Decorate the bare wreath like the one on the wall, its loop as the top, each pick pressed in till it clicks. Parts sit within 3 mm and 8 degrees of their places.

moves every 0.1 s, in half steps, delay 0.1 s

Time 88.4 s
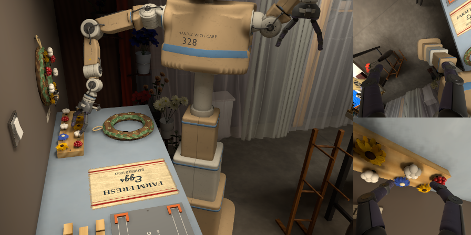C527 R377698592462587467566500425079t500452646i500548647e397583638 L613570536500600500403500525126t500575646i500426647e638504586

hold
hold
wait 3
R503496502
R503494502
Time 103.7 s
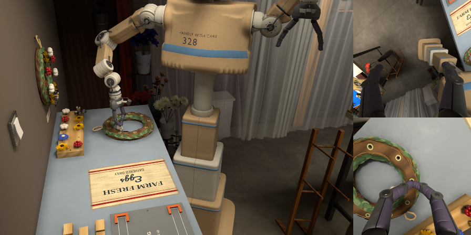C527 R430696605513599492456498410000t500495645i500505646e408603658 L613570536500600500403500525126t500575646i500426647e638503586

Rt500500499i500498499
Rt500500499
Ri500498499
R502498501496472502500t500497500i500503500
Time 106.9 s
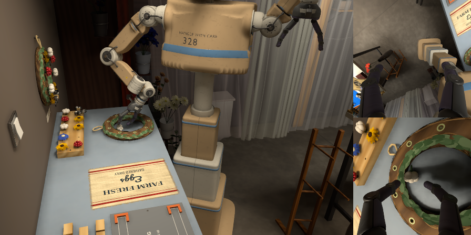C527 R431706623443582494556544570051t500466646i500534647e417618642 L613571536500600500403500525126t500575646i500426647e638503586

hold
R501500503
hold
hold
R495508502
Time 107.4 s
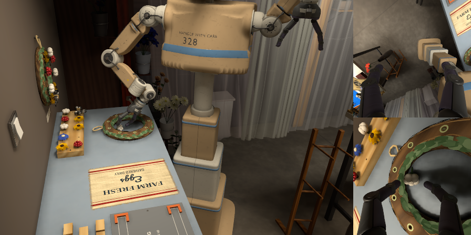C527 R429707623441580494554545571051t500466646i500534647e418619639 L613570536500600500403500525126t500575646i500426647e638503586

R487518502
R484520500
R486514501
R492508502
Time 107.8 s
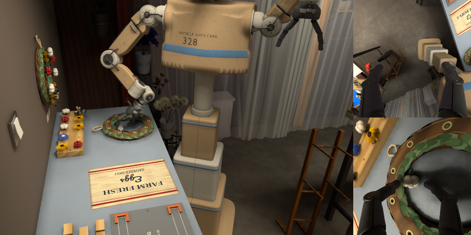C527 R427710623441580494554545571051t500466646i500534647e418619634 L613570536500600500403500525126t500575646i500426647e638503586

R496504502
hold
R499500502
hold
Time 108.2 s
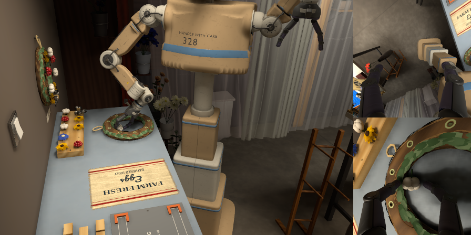C527 R426711623441580494554545571050t500466646i500532646e418619632 L614570536500600500403500525126t500575646i500426647e638503586

hold
Rt500512500i500489500
Rt500504499i500494499
Rt500513497i500480495
Rt500523491i500465485
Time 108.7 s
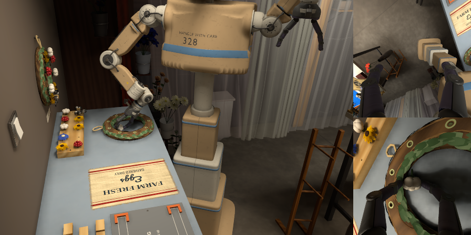C527 R426712623441580495554545571040t500471646i500528647e418619631 L613570536500600500403500525126t500575646i500426647e638503586

Rt500531487i500458479
Ri500460480
Rt500531487i500458479
hold
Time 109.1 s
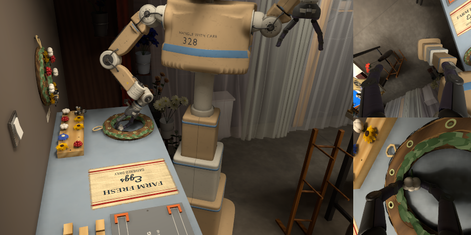C527 R426712623441580494554545571036t500473645i500526646e418619631 L613570536500600500403500525126t500575646i500426647e638503586

R504488505
R510472506
R509460508498504496500
R506460506494512490500
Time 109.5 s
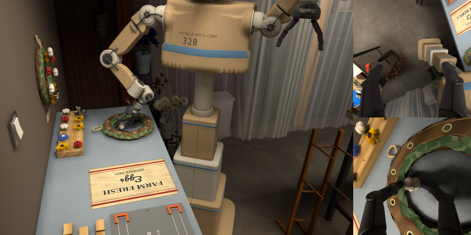C527 R427708624441581495554544571036t500473645i500526646e417619635 L613570536500600500403500525126t500575646i500426647e638503586

R502462504490520485500
R498464503487524483500
R494468503486526480500
R490472506487526479500
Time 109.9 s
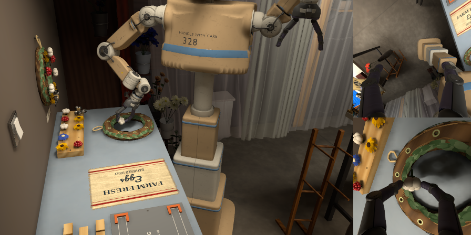C527 R428701625450587497569542559036t500473645i500526646e412613646 L613570536500600500403500525126t500575646i500426647e638503586

R487478506487526479500
R486484508487528479500
R485486510487528479500
R485486510485528478500
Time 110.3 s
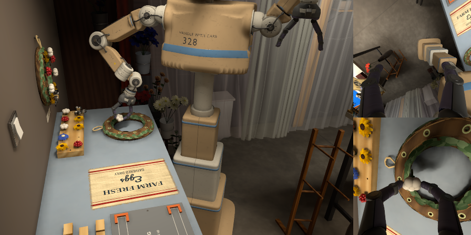C527 R425697626463593497585535539036t500473645i500526646e404600646 L613570536500600500403500525126t500575646i500426647e638503586

R483488509485528478500
R482488511485528478500
R483490509487526479500
R483490509487526479500
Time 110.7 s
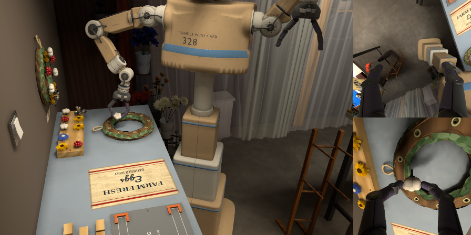C527 R422695628478597494596523517036t500473645i500526646e399586651 L613570536500600500403500525126t500575646i500426647e638503586

R483490509485528478500
R483490513485528478500
R483492513486528480500
R486492513487528483500
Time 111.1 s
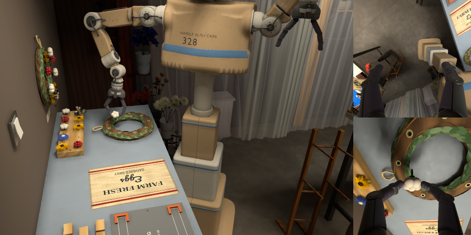C527 R418694629491599487600508496036t500473645i500526646e397577654 L613570536500600500403500525126t500575646i500426647e638503586

R487494511485528489500
R487494511487532499500
R491494511487534506500
R491494511486534508500
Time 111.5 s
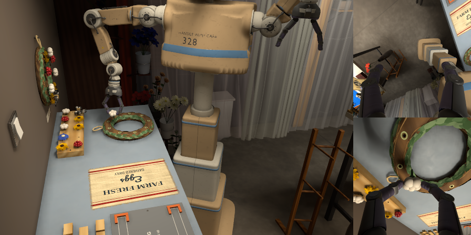C527 R415693631493598479596502473036t500473645i500526646e397573655 L613570536500600500403500525126t500575646i500426647e638503586

R490496513486534508500
R490496513488534509500
R491498511488534509500
R491498511488534509500
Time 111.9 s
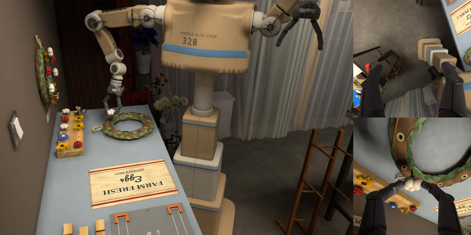C527 R412692633481595474586503450036t500473645i500526646e398576657 L613570536500600500403500525126t500575646i500426647e638503586

R491498511485534510500
R491496511485534510500
R491496511488534509500
R490498510488534509500
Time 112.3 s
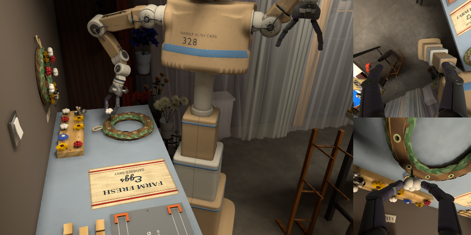C527 R410692635468590471571502429036t500473645i500526646e399582658 L613570536500600500403500525126t500575646i500426647e638503586

R491504508489528507500
R495510509493518505500
R497508505495508504500
hold
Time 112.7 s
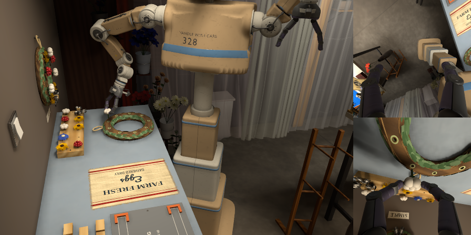C527 R408694637460587472557500418036t500473645i500526646e402589660 L613570536500600500403500525126t500575646i500426647e638503586

hold
R502498501
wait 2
R501502498
R502506497
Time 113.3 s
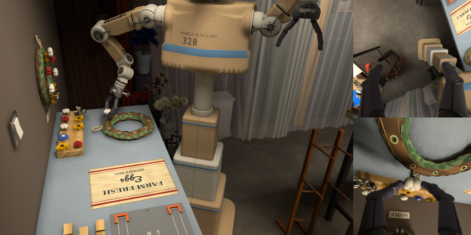C527 R407694636459586471557500418036t500473645i500526646e402590660 L613570536500600500403500525126t500575646i500426647e638503586

R502508497
R503512499
R502516501
R501516503
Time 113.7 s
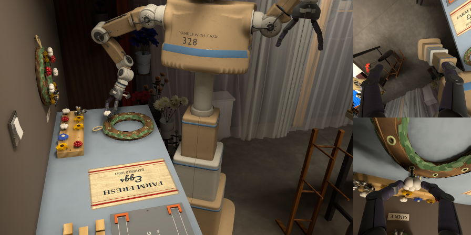C527 R407697636459586471557500418036t500473645i500526646e403592660 L613570536500600500403500525126t500575646i500426647e638503586

R501508503501500498500
hold
R502498501
hold
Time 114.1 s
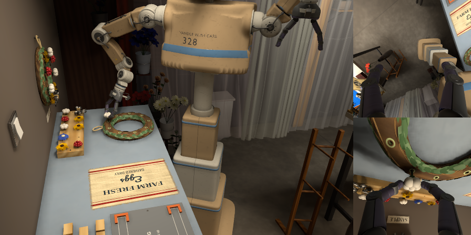C527 R407699636459587471557500418036t500473645i500526646e403593660 L613570536500600500403500525126t500575646i500426647e638503586

R502500501
R501508503
R502518504
R502524504
R502524501e508522491
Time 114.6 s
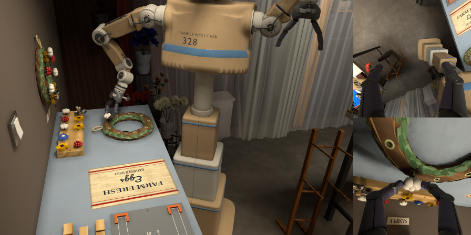C527 R407701636459587471557500418036t500473645i500526646e404594660 L613570536500600500403500525126t500575646i500426647e638503586

R502518501
R502512501
R502512501
R501510503
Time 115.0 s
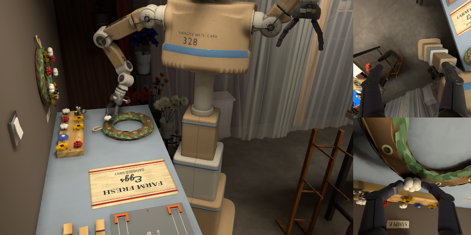C527 R407704636459586471557500418036t500473645i500526645e405597659 L614570536500600500403500525126t500575646i500426647e638503586

R501498503
R501488503
R499488502
hold
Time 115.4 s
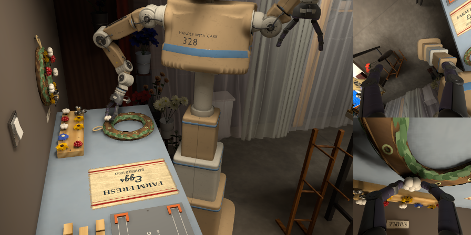C527 R408704636460587471557500418036t500473645i500526645e405597659 L613571536500600500403500525126t500575646i500426647e638504586

hold
hold
R502500501t500523492i500466486
Rt500508498i500488497
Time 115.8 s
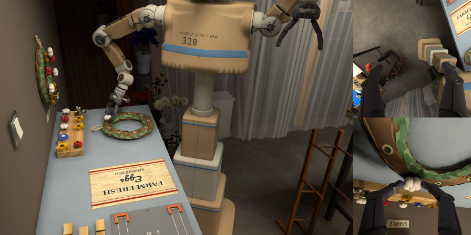C527 R407703636460587471557500418036t500473645i500526646e404596659 L613570536500600500403500525126t500575646i500426647e638503586

R502484501t500499500i500501500
R499466502t500497500i500503500
R487458495t500496500i500504500
R472462484500496500500t500491500i500510500
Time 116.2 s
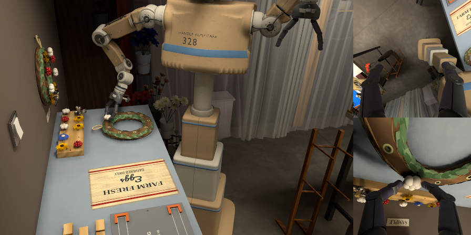C527 R407701636459587471557500418041t500471645i500528646e403594659 L613570536500600500403500525126t500575646i500426647e638503586

R447476472500492500500
R428490464500488500500t500494501
R416496457500486500500i500503501
R413498455500486500500
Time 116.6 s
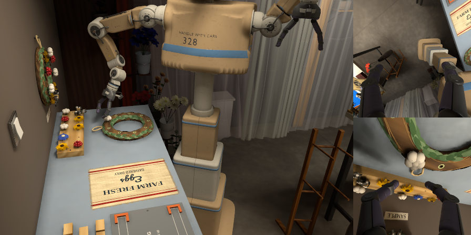C527 R396696630461587469561500421058t500462646i500537646e399584657 L613570536500600500403500525126t500575646i500426647e638503586

R410496456500488500500
R419498461500488500500
R434508467500490500500
R458520476
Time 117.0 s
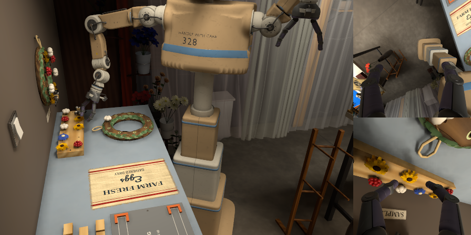C527 R378696620464587465569500427061t500461646i500538647e398580654 L613570536500600500403500525126t500575646i500426647e638503586

R477530487502498501500
R494534494
R502522501
hold
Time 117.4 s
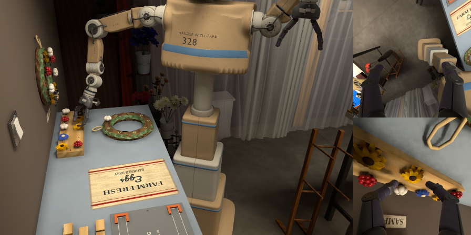C527 R371703616465587465571500429061t500461646i500538647e399586652 L613570536500600500403500525126t500575646i500426647e638504586

hold
hold
hold
R502506501t500512500i500488500
R503514499
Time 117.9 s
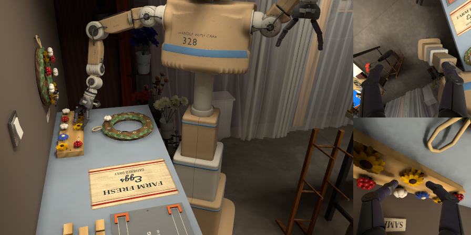C527 R372704616465587465571500429061t500461646i500538647e399587652 L613570536500600500403500525126t500575646i500426647e638503586

R503510499t500512500i500487500
Rt500506499i500491498
Rt500517494i500474491
R502496501t500528488i500459480
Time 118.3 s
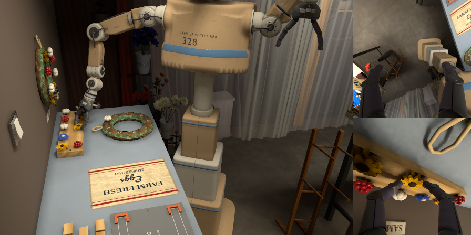C527 R371706616465587465571500429043t500471647i500530647e400590652 L613570536500600500403500525126t500575646i500426647e638503586

R502480501t500531486i500456477
R503460502t500532486i500455477
R508444502
R518440501t500531487
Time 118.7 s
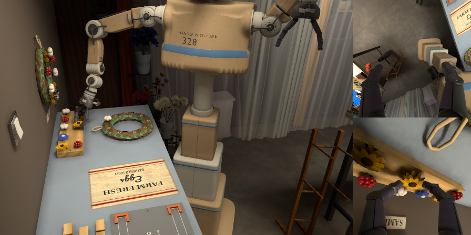C527 R372701616465587465571500429040t500472646i500529646e399586653 L613570536500600500403500525126t500575646i500426647e638503586

R538454501498498499500
R562474501
R586488503
R602496503
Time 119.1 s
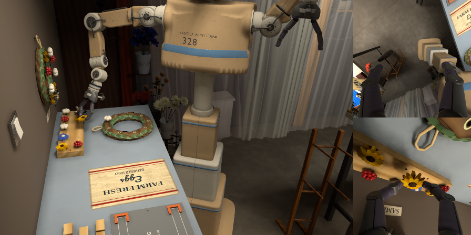C527 R381693616465587465571500430040t500472646i500529646e397577654 L613570536500600500403500525126t500575646i500426647e638503586

R606498503
R602498503
R593500502
R577504502
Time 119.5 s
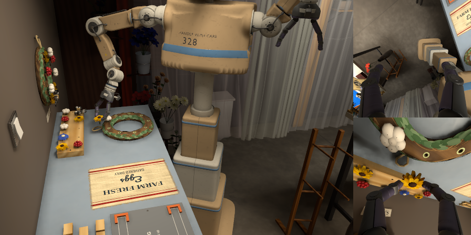C527 R403693617465587465571500430040t500472646i500529646e399582655 L613570536500600500403500525126t500575646i500426647e638503586

R549508503
R527512501
R512508500
R504502500
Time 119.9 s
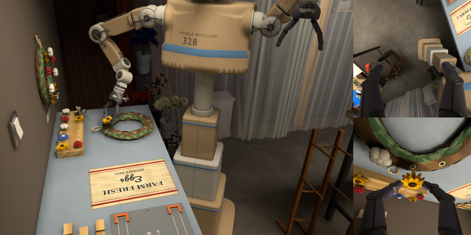C527 R412695617465587465571500430040t500472646i500529646e401591656 L613570536500600500403500525126t500575646i500426647e638503586

hold
hold
R501500503e499502493
R499504502
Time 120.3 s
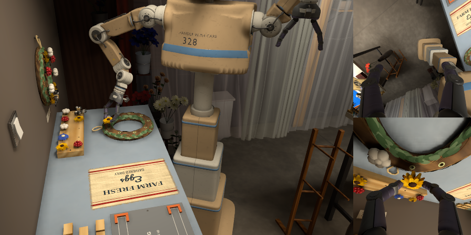C527 R412696617465587465571500430040t500472646i500529646e402591656 L613570536500600500403500525126t500575646i500426647e638503586

R500508500
R502512501
R502516501
R501518503
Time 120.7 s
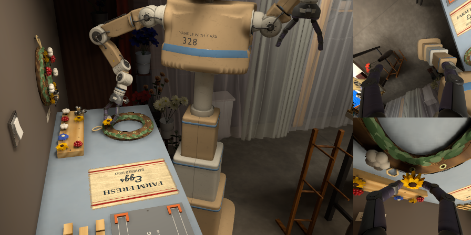C527 R412698617465587464571500430040t500472646i500529646e402593655 L613570536500600500403500525126t500575646i500426647e638503586

R502524504
R502530504
R503530502
R503526502
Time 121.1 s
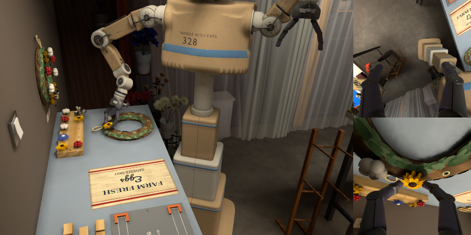C527 R412704617465587464571500430040t500472646i500529646e404597654 L613570536500600500403500525126t500575646i500426647e638503586

R503514502
R503508502
R502498501
R502488501
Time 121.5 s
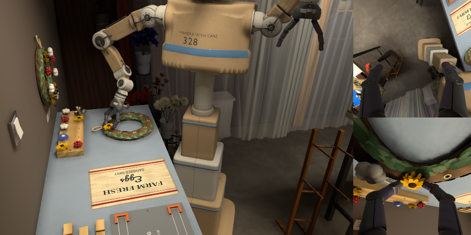C527 R412705617464586464571500430040t500472645i500528646e405599654 L614571536500600500403500525126t500575646i500426647e638503586

R502488501
hold
hold
hold
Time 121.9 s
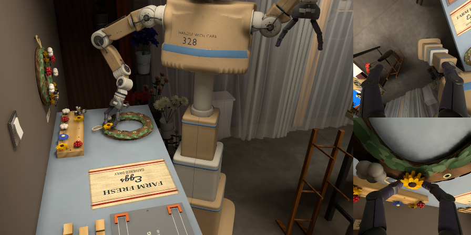C527 R412704617465587465571500430040t500472646i500529646e404598654 L613570536500600500403500525126t500575646i500426647e638503586

R503500502t500525491i500464486
Rt500509498i500487497
R501484503t500499500i500501500
R500462504t500497500i500502500
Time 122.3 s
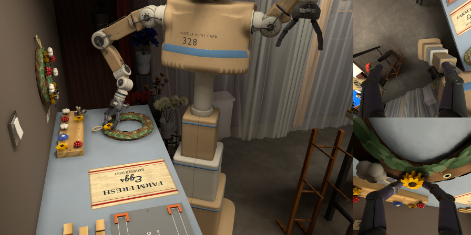C527 R412705617465587464571500430042t500471646i500530647e404598654 L613570536500600500403500525126t500575646i500426647e638503586

R489452507t500495500i500504500
R476456514499498502500t500491500i500508500
R451472525499494502500i500507500
R429488536500492500500
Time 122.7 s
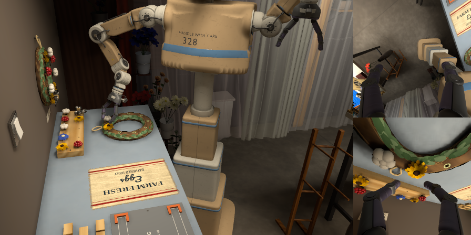C527 R408696619465586464572500430055t500464646i500536647e401591656 L613570536500600500403500525126t500575646i500426647e638503586

R415496544500490500500
R409496547500490500500
R405496550500490500500
R409498547500490500500
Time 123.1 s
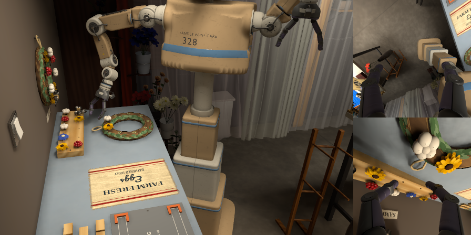C527 R389696628468586461577500436060t500461646i500538647e399581657 L613570536500600500403500525126t500575646i500426647e638503586

R409496547500490500500
R417498545500490500500
R434508536502492501500
R454520524502496501500
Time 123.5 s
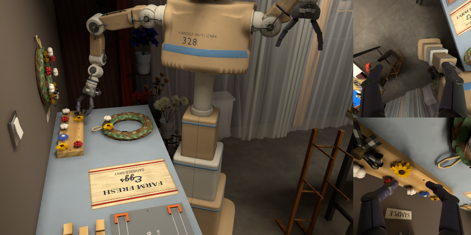C527 R370696637471587459581499442060t500461646i500538647e399581658 L613570536500600500403500525126t500575646i500426647e638503586

R474532513
R492536507
R502522504
R503504502
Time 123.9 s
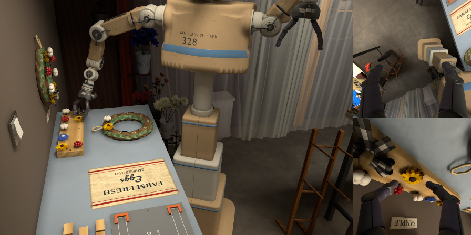C527 R365703639472587459582500443060t500461646i500538647e402589658 L613570536500600500403500525126t500575646i500426647e638503586

hold
hold
R502508501t500512500i500488500
R504516500
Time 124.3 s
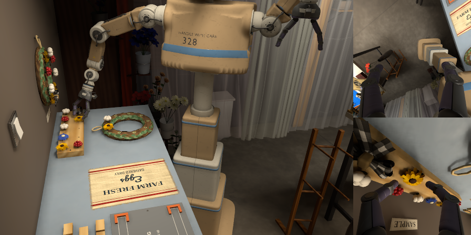C527 R365704639471587459582500443060t500462646i500538647e402590658 L613570536500600500403500525126t500575646i500426647e638503586

R504510500t500512500i500488500
R503502502t500504499i500493498
Rt500515495i500475492
R503496502t500526489i500460482
